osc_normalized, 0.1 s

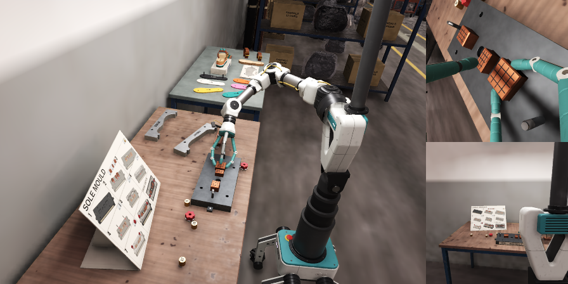R 506 -34 58, 10 78 -62, -4 -62 -79, 51, tips 0 -38 199, 26 15 201, -26 13 201. Base. Camera 527 1080 900, 2 -84 -55, -100 -6 7

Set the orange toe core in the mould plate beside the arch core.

[0.000, 0.000, 0.000, 0.000, 0.000, 0.000, 0.58, 0.000, 0.000, 0.000, 0.140, 0.024, 0.038, -0.141, 0.040, 0.039, 0.000, 0.000, 0.000]
